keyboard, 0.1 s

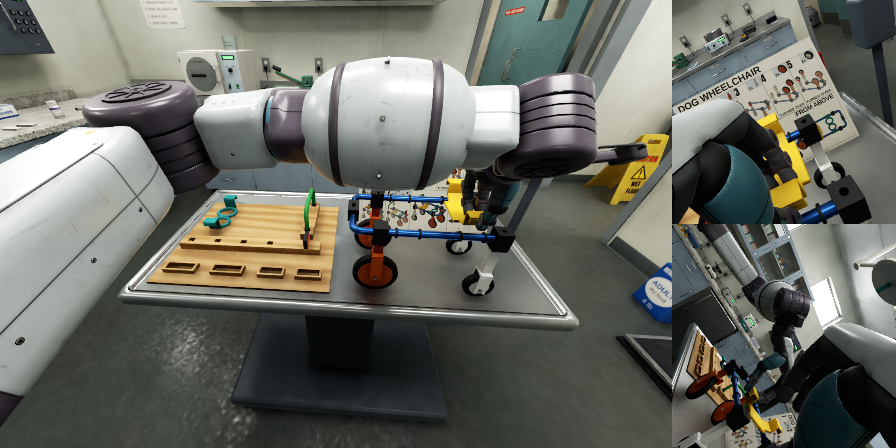R 556 209 230, -44 67 60, -81 -59 7, 46, tips 21 25 154, 29 91 154, 6 91 154. L 284 275 411, 15 98 12, -8 13 -99, 22, tips 21 -37 153, 33 -79 154, 9 -79 154. Base. Head 3 36. Camera 510, 0 59 81, 100 0 0

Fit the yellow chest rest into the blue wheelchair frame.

L> f4 s1 x15
